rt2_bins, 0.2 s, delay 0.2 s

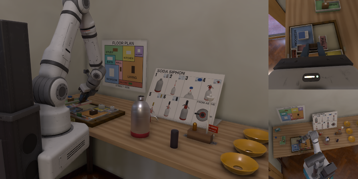R 486 96 92, 26 59 -77, 92 -40 0, 27. Base. Camera -632 -532 422, 94 26 -21, 27 -96 2

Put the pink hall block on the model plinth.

0 128 128 124 128 127 129 255 128 128 128
